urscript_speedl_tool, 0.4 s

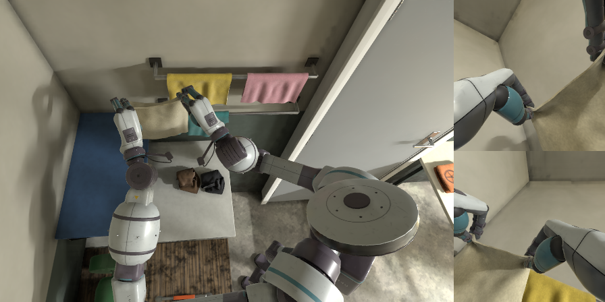R -92 727 606, -61 25 75, -16 -97 20, 0, tips 20 47 154, 27 65 155, 6 62 153. L -282 728 565, -42 26 87, 11 96 -24, 0, tips 16 -44 153, 26 -63 155, 5 -61 155. Base. Camera 2227, 7 87 48, 100 -8 0

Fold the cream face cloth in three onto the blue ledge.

speedl(in_tool([0.019, 0.003, 0.013, 0.00, 0.00, 0.00]), a=5) # right
rq_move(254) # right
set_thumb([0.000, 0.000, 0.000]) # right
set_index([0.000, 0.000, 0.000]) # right
set_middle([0.000, 0.000, 0.000]) # right
speedl(in_tool([-0.022, -0.003, 0.012, 0.00, 0.02, 0.01]), a=5) # left
rq_move(255) # left
set_thumb([0.000, 0.000, 0.000]) # left
set_index([0.000, 0.000, 0.000]) # left
set_middle([0.000, 0.000, 0.000]) # left
set_base([0.000, 0.000, 0.000])
